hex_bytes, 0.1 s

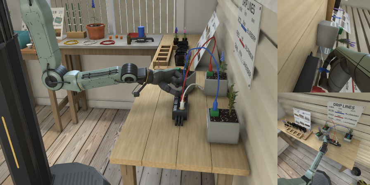R 182 512 1059, 76 41 -49, 58 -12 80, 1, tips 22 41 128, 26 69 130, 8 54 76, -14 51 68. Base. Camera 1385, -2 43 90, 100 5 0

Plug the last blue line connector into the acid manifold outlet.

800800800800800800F9C8017BF80D7FC84E80C8007FC84780080980D800800800
